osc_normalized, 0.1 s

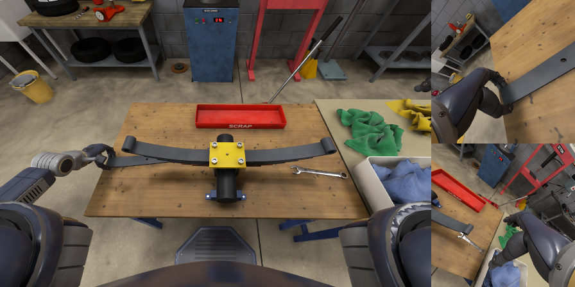R 334 -440 428, 0 0 -100, 100 0 0, 96, tips 15 -12 123, 21 106 124, 4 106 125, -13 107 122, -28 104 102. L 427 458 22, 1 0 -100, -99 -10 -1, 43, tips 17 -16 124, 24 -74 125, 7 -74 125, -10 -43 56, -22 -42 51. Base. Head 0 56. Camera 102 0 644, 56 0 -83, 0 -100 0

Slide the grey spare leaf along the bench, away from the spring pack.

[0.004, 0.001, -0.001, 0.000, 0.000, 0.000, -1.00, 0.000, 0.000, 0.000, 0.000, 0.000, 0.000, 0.000, 0.000, 0.000, 0.000, 0.000, 0.000, 0.000, 0.000, 0.000, 0.016, 0.025, -0.010, -0.002, -0.003, -0.025, 0.42, 0.000, 0.000, 0.000, 0.000, 0.000, 0.000, 0.000, 0.000, 0.000, 0.000, 0.000, 0.000, 0.000, 0.000, 0.000, 0.000, 0.000, 0.000, 0.000, 0.000]
